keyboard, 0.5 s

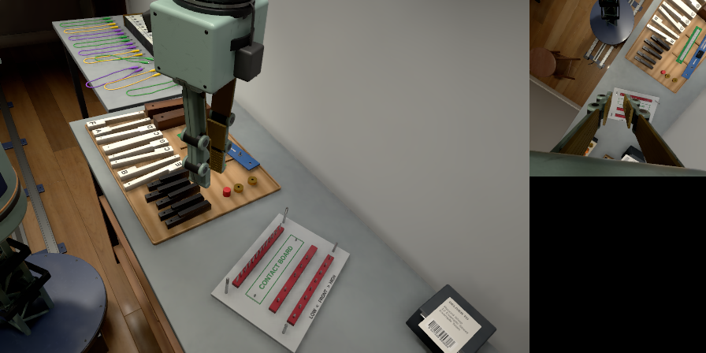R -40 373 409, -1 100 -1, 46 1 89, 29. Base. Camera 732, 9 69 72, 99 -13 0

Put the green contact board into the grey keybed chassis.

B 64 -45 18.4
